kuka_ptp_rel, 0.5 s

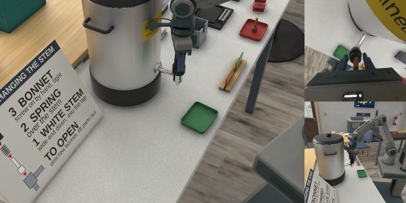R joints -1 25 35 98 -16 62 -15, 503 225 184, 0 0 -100, 82 -57 0, 46. Torso joints 417. Camera -207 962 1105, 51 -45 -73, -66 -76 1

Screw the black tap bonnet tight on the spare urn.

PTP_REL {A1 8.99, A2 4.11, A3 13.68, A4 -0.24, A5 -8.24, A6 2.43, A7 -53.11}
